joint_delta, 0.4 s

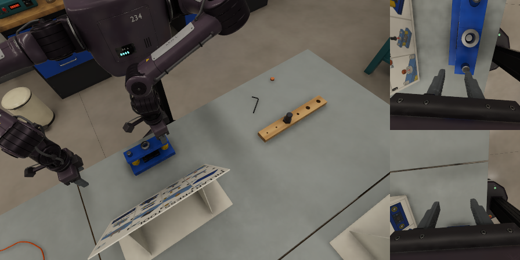R joints 113 83 -126 120 -77 -4 31, 360 -367 122, 0 0 -100, -100 -8 0, 60. L joints 109 3 -113 108 -63 11 109, 358 -46 150, 0 -1 -100, -100 -8 0, 38. Torso joints 822. Base. Camera 817 -53 856, -51 16 -85, 43 90 -9

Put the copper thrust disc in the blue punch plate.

R500502500500499500498500 L536667430602524475413500 B500500500
